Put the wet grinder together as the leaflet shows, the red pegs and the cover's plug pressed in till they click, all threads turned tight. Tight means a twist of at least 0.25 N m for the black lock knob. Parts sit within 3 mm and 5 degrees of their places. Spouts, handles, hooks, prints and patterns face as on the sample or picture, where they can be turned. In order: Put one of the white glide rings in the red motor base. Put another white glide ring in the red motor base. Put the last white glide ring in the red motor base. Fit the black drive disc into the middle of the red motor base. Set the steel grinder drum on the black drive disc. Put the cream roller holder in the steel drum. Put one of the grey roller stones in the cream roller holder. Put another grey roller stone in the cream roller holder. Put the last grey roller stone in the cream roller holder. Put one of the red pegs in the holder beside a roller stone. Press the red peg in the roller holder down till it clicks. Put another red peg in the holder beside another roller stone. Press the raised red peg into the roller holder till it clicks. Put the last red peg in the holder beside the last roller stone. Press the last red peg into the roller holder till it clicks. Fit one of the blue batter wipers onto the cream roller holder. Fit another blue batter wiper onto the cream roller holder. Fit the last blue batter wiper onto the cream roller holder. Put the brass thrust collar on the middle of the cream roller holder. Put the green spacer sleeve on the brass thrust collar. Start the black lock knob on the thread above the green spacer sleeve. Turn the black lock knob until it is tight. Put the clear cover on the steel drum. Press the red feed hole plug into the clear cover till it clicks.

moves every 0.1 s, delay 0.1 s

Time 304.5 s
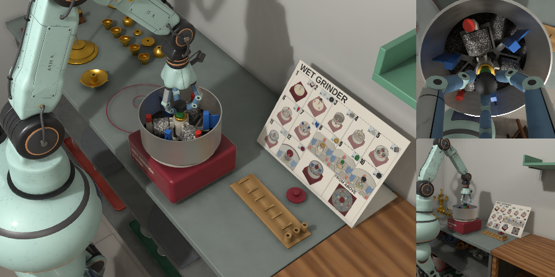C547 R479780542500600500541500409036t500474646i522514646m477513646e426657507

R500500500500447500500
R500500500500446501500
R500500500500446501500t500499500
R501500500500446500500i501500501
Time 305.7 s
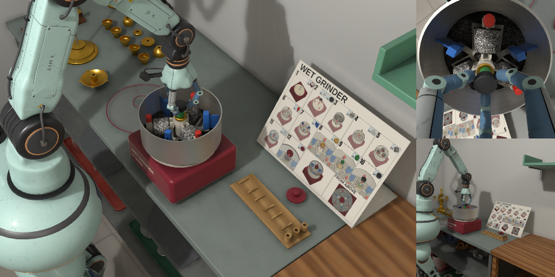C547 R479780542500600500527500596039t500472646i524514647m476514646e426657506

R500500500499446500500
R500500500499446500500
R500500500500446500500
R500500500500446500500
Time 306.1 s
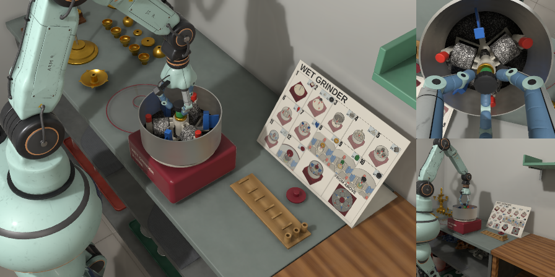C547 R479780542500600500449500586039t500472646i524514647m476514646e426657507

R500500499500446500500
R500500500500446500500
R500500500500446500500
R500500500500447500500
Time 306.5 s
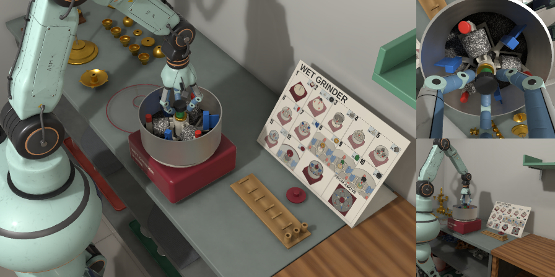C547 R479780542500600500402500521039t500472646i524514647m476514646e426657506

R500500500500450500500
R500500500500468500500
hold
hold
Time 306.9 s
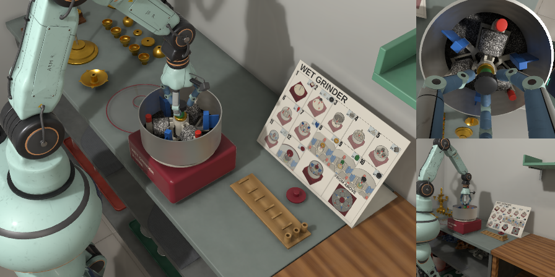C547 R479780542500600500407500464039t500472646i524514647m476514646e426657507

R500500500500500500500
hold
Rt500504501i495497500m503498501
R500500500500501500500
R500500500500503500500t500505500i495497500m504498500
R500500500500509500500t500506500i499500500m501500500
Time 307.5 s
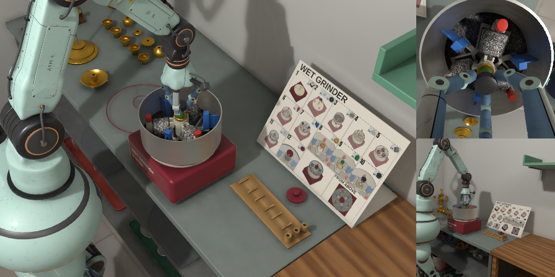C547 R479780542500600500406500465034t500475647i522512647m478513647e426657507

R500500500500516500500t500505498i494497497m505497498
R500500500500531500500t500509496i487494494m511492495
R499500500500546500500t500513493i481491490m517489491
R499500500500552500500i481491491
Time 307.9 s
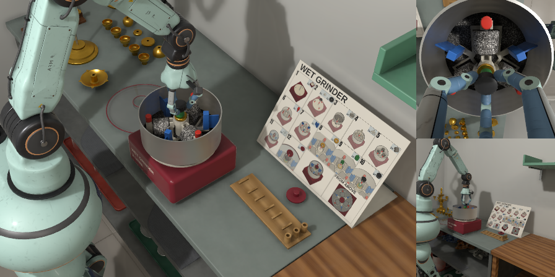C547 R479780542500600500400500501031t500478647i521511647m480513647e426657507

R500500500500553500500i481492491
R500499500500554500500
R500499500500554500500t500512495
R500499500500554500500
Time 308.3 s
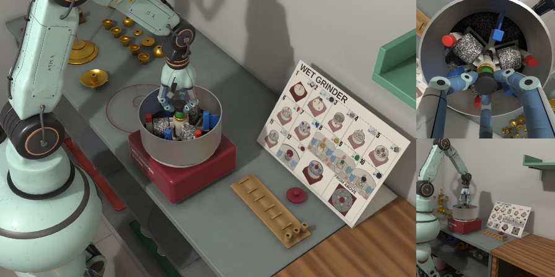C547 R479780542500600500431500573030t500478646i521510646m480512646e426657507

R500499500500554500500
R500499500500554500500
R500499500500554500500
R500499500500553500500i480493491m515489492
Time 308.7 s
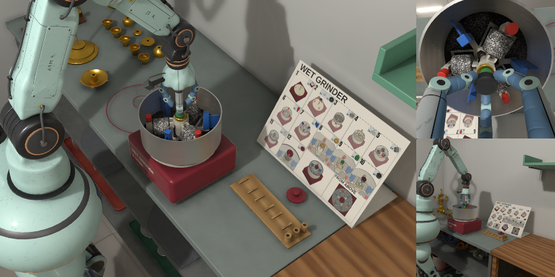C547 R479780542500600500507500600030t500478646i521510646m480512646e426657507

R500499500500553500500
R501499500500554500500
R501500500500555500500
R501500500500554500500
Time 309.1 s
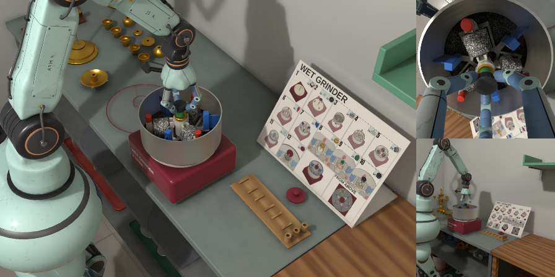C547 R479780542500600500577500564030t500478646i521511646m480512646e426657507

R501499500500554500500
R501499500500554500500
R501500500500554500500
R501500499500554499500i481494491
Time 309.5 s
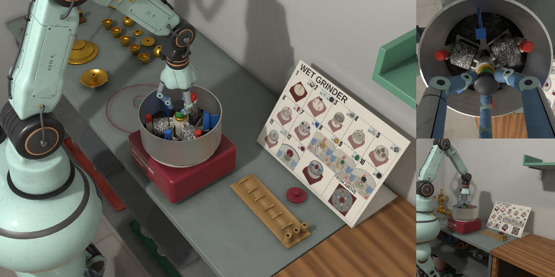C547 R479780542500600500599500489030t500478646i520511646m480511646e426657507

R500499499500554499500
R500499499500554500500
R500500499500554500500
R500500499500554500500
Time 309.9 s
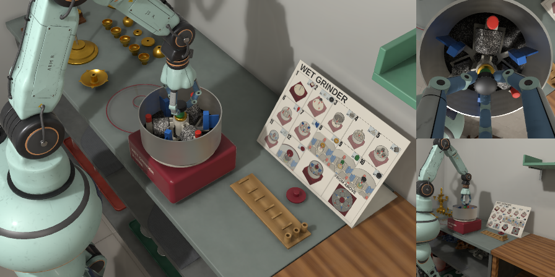C547 R479780542500600500560500420030t500477646i520511646m480511646e426657507

R500499499500554500500
R500499499500554500500
R500500500500554500500
R500500500500554500500i481494492m516491493
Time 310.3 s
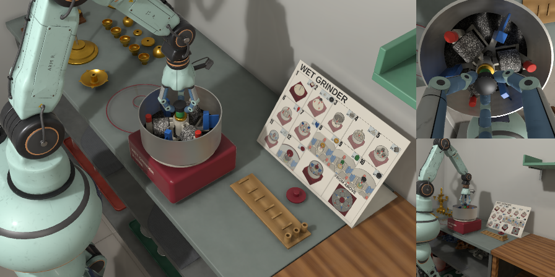C547 R479780542500600500483500401030t500477646i520511646m479511646e426657507

R500499500500551500500
R500499500500532500500
Rt500511495i484495493m514492493
Rt500509497i486496495m512494495
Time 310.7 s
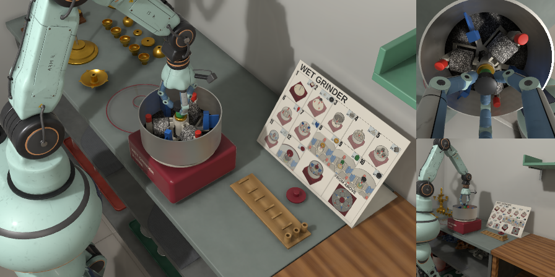C547 R479780542500600500431500428030t500478646i520511646m479512646e426657507

Rt500509496i486495494m513493494
Rt500507497i488496495m511494495
Rt500503499i496498499m504498499
R499500500500497500500t500499500i501500500m499500500
R499500500500492500500t500497500i502502500m497501500
R500500500500484500500t500497500i502502500m497502500
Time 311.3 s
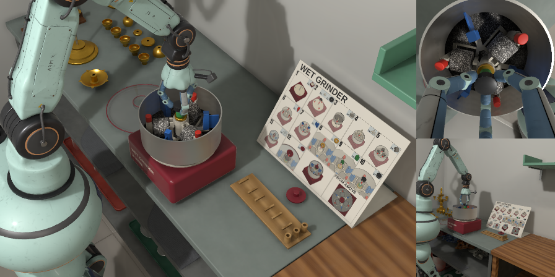C547 R479780542500600500432500426032t500476647i521512647m478512647e426657507

R500500500500468500500
R500500500500454500500m500501500
R500500500500449500500t500499500
R500500500500447500500
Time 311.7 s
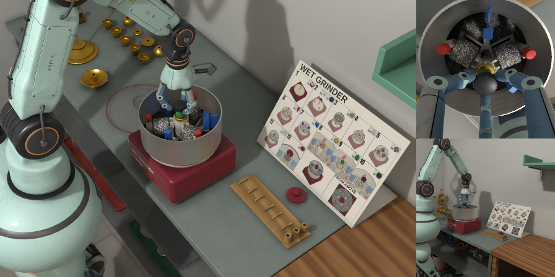C547 R479780542500600500472500404038t500474647i523513647m476514647e426657507

R500500500500447500500
R500500500500446500500
R500500500500447500500
R500500500500446500500
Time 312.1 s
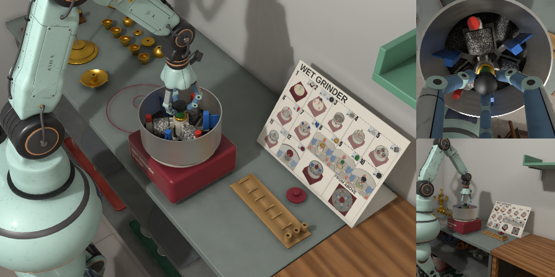C547 R479780542500600500550500413038t500473647i523513647m476514647e426657507

R500500500500446500500
R500500500500446500500
R500500500500447501500
R500500500500446501500
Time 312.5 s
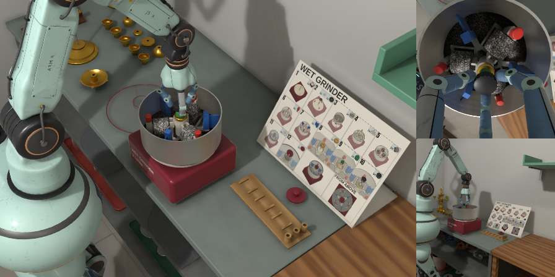C547 R479780542500600500597500477038t500473647i523513647m476514647e426657507

R500500500500446500500
R500500499500446500500
R500500500500447500500
R500500500500447500500
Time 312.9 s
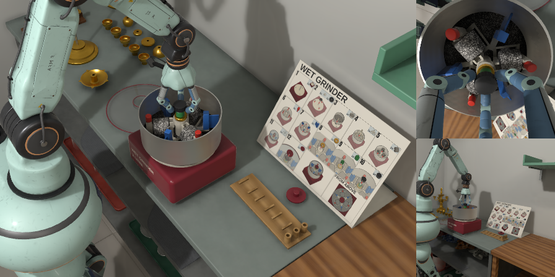C547 R479780542500600500583500555038t500473647i523513647m476514647e426657507

R500500500500446500500
R500500500500446500500
R500500500500446500500
R500500500500446500500
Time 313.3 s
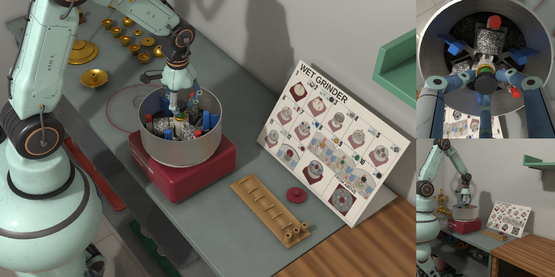C547 R479780542500600500518500598038t500473647i523513647m476514647e426657507

R500500500500447500500
R500500500500447500500
R500500500500447500500
R500500500500446500500
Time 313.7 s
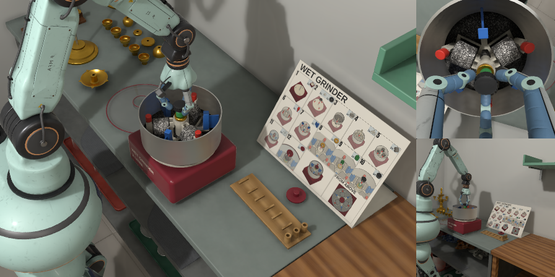C547 R479780542500600500441500581038t500473647i523513647m476514647e426657507

R500500500500446500500
R500500500500447500500
R500500500500447500500
R500500500500450500500
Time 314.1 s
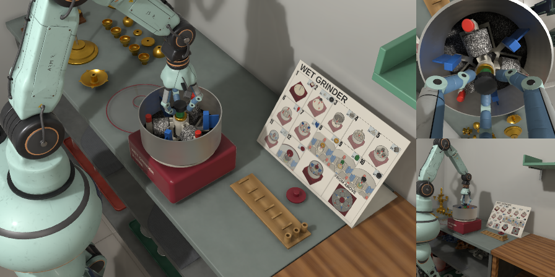C547 R479780542500600500401500513038t500473647i523513647m476514647e426657507

R500500500500469500500
R500500500500489500500
hold
hold
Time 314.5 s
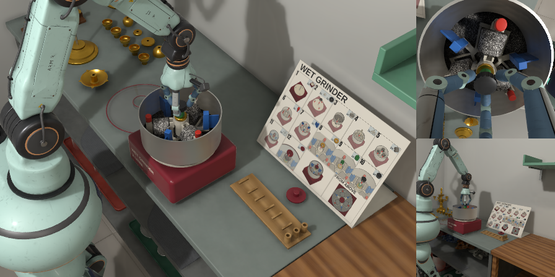C547 R479780542500600500406500465038t500473647i523514647m476514647e426657507

R500500500500501500500t500505500i495497500m505497500
R500500500500503500500
R500500500500508500500t500505500i495497500m505497500
R500500500500516500500t500503499i495497498m504497498
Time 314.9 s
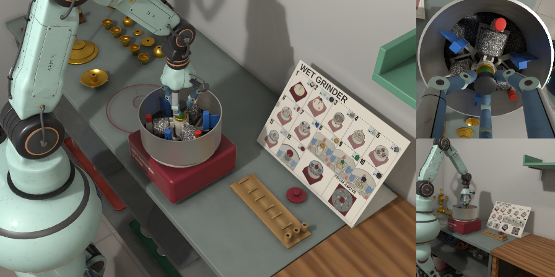C547 R479780542500600500405500468033t500476647i521512648m479513647e426657507

R500500500500532500500t500508496i489494494m510493495
R500500500500546500500t500513494i483492491m515490492
R500500500500552499500t500514494i482492491m516489491
R500499500500553499500
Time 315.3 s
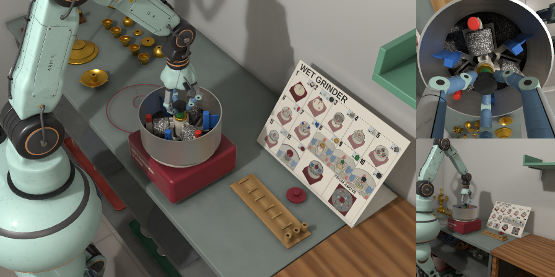C547 R479780542500600500402500521030t500477646i520510647m480512647e426657507

R500499500500554500500t500512495
R501499500500555500500
R501499500500553500500m515489492
R500499500500554500500
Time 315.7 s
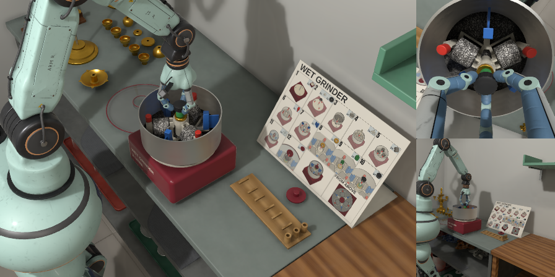C547 R479780542500600500449500586030t500477646i520511647m481512646e426657507

R501499500500554500500
R501499500500554500500
R500499500500554500500
R500500500500554500500
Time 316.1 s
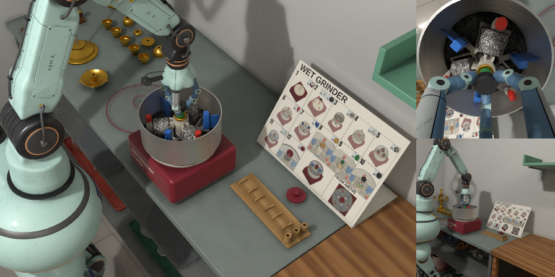C547 R479780542500600500526500597030t500477646i520511647m481512646e426657507

R500500499500554500500
R500499499500554499500
R500499500500554499500i482493491m514488492
R500499499500554500500
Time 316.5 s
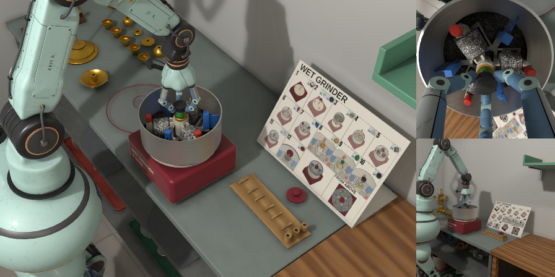C547 R479781542500600500589500547030t500477646i520511647m480512646e426657507

R500499499500553500500
R500500499500553500500
R500499499500554500500
R500499499500554500500
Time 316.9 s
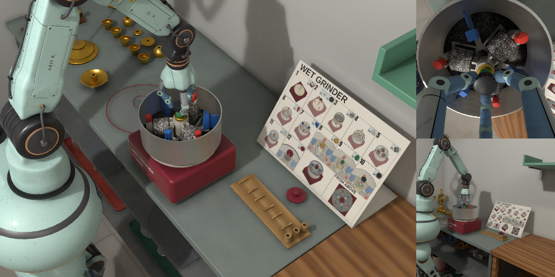C547 R479781542500600500595500468030t500477646i520511646m480512646e426657507

R500500499500554500500
R500499500500554500500
R500499500500554500500
R500500500500554499500
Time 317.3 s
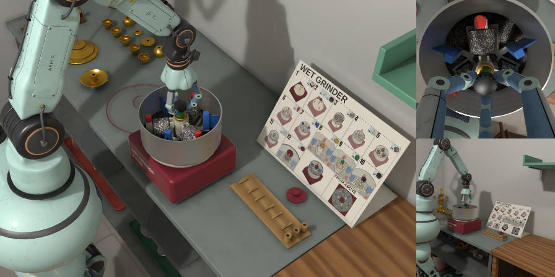C547 R479781542499600500542500409030t500477646i519511646m480512646e426657507

R500499500500553499500
R499499500500553500500
R500500500500555500500
R500499500500550500500
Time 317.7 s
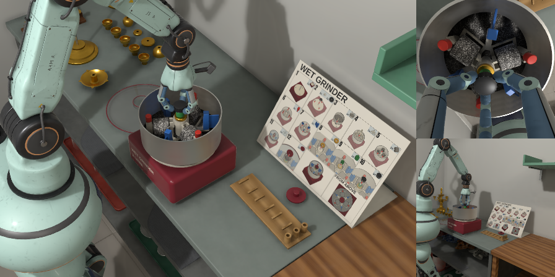C547 R479781542500600500463500407030t500477646i519511646m480511646e426657507

R500499500500532500500
hold
hold
hold
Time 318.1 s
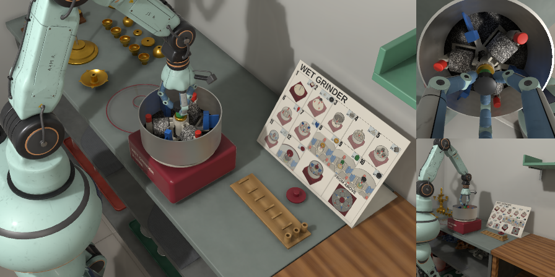C547 R479781542500600500431500428030t500477646i519511646m479511646e426657507

hold
hold
R500499501
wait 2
R500499501500499500500t500507498i491496497m508494497
R500499501500497500500t500499500i499500500m501500500
R500499501500492500500t500498500i502501500m498501500
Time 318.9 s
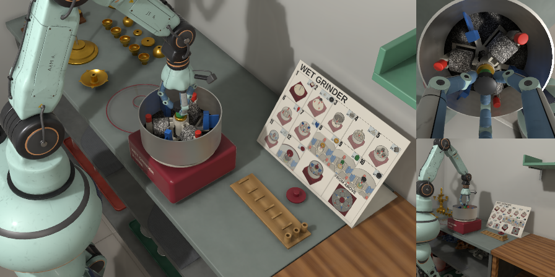C547 R479781542500600500432500427031t500477647i520512647m479512647e426657507

R500499500500484500500t500497499i503501499m497501499
R500500500500469500500
R500500500500455500500t500499500m499501500
R500500500500448500500i501501500
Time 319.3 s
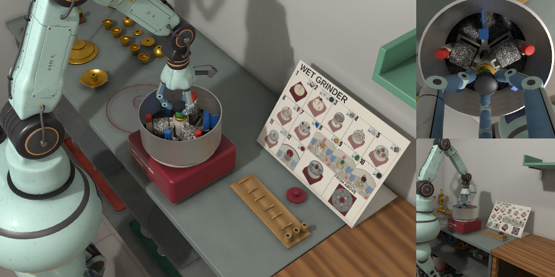C547 R479780542500600500462500407037t500474646i522513646m476513646e426657507

R500500500500446500500t500499500
R500500500500446500500t500499500
R500500500500447500500i501500500
R500500500500447500500
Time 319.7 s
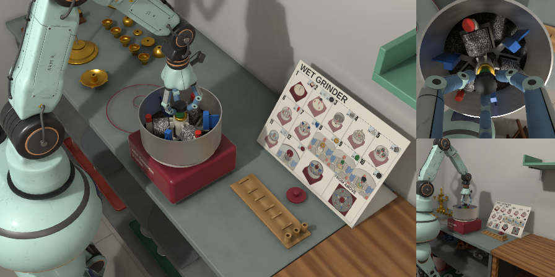C547 R479780542500600500541500409038t500473646i523514646m476514647e426657507

R500500500500447500500
R500500500500446500500
R500500500500446500500
R500500500500446501500
